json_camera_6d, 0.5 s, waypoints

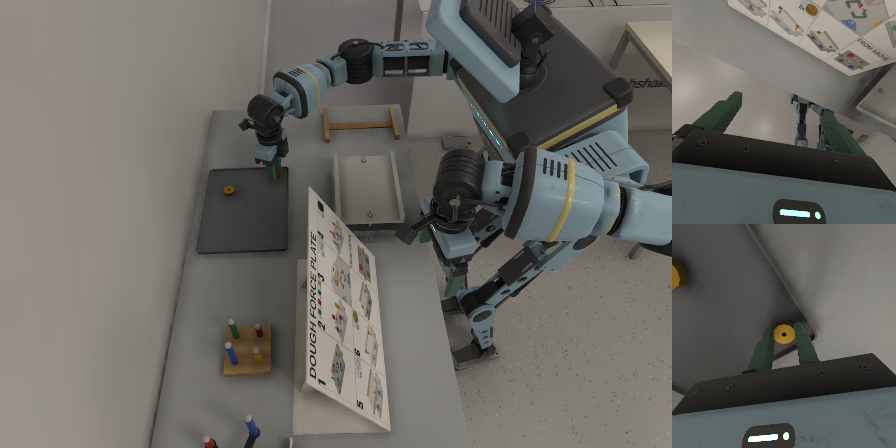R -173 -149 1392, 2 64 77, 33 -73 60, 28. L 181 69 871, 1 63 77, -25 -75 61, 110. Base. Camera 1006, -1 -63 -77
{"right": {"position": [-0.173, -0.149, 1.392], "rotation": [-0.945, -0.240, 0.220, 0.326, -0.730, 0.601], "gripper": 0.028}, "left": {"position": [0.181, 0.069, 0.871], "rotation": [-0.968, 0.198, -0.154, -0.251, -0.748, 0.615], "gripper": 0.110}, "base": [0.000, 0.000, 0.000]}

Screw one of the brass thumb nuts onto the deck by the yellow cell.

{"right": {"position": [-0.174, -0.170, 1.365], "rotation": [-0.956, -0.214, 0.200, 0.292, -0.738, 0.608], "gripper": 0.000}, "left": {"position": [0.181, 0.069, 0.871], "rotation": [-0.968, 0.198, -0.154, -0.251, -0.748, 0.615], "gripper": 0.110}, "base": [0.000, 0.000, 0.000]}
